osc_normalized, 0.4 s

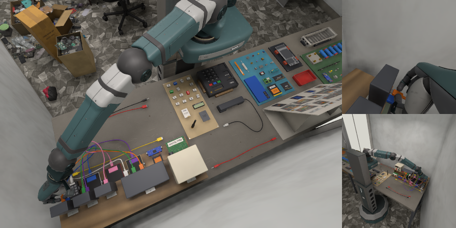R 412 -727 943, 37 0 -93, -5 -100 -2, 1, tips 15 34 107, 18 57 108, 6 45 63. Base. Camera 520 -355 1690, -33 18 -93, 40 92 3

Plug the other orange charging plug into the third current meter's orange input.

[-0.028, 0.000, -0.003, 0.000, -0.002, -0.005, 0.99, 0.000, 0.000, 0.000, 0.000, 0.000, 0.000, 0.000, 0.000, 0.000, 0.001, 0.000, 0.001]
